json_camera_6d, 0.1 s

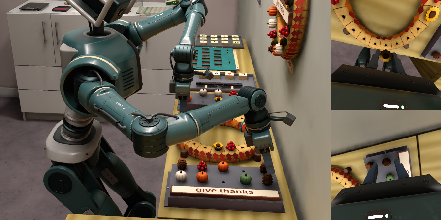R 290 152 1248, 31 87 38, -8 42 -90, 46. L 59 9 1504, 0 90 43, -7 43 -90, 32. Base. Camera 769, 0 -90 -43
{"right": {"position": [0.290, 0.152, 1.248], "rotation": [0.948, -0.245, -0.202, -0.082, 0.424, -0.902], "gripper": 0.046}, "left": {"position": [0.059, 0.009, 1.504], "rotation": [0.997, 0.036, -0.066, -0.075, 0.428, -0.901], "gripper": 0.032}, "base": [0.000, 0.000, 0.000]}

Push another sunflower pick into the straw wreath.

{"right": {"position": [0.290, 0.154, 1.249], "rotation": [0.949, -0.244, -0.202, -0.082, 0.424, -0.902], "gripper": 0.046}, "left": {"position": [0.059, 0.011, 1.504], "rotation": [0.997, 0.036, -0.067, -0.076, 0.428, -0.901], "gripper": 0.000}, "base": [0.000, 0.000, 0.000]}
